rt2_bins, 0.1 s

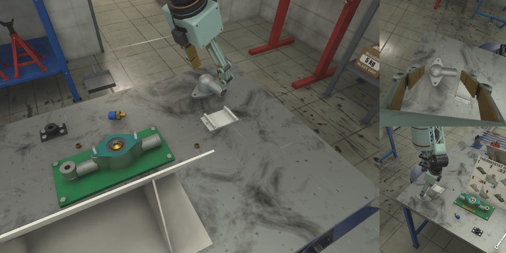R 558 -682 89, -37 -8 -93, -22 98 0, 122. Camera 923 -140 538, -33 -60 -73, -88 47 2

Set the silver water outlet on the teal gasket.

0 126 128 119 128 128 129 80
